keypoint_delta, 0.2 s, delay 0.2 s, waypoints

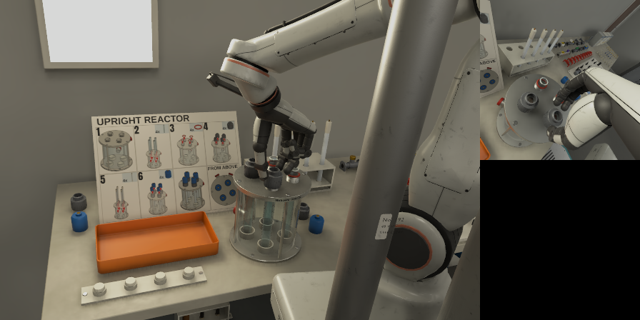R 109 401 826, 0 100 -1, 73 0 68, 47, tips 21 32 176, 33 100 178, 9 100 178, -14 57 94, -30 55 84. Base. Camera 642, 3 42 91, 100 -7 0

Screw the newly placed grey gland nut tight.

R501510497534500487462500517t500502500i500498500m500498500r500500498l501500500 B500500500
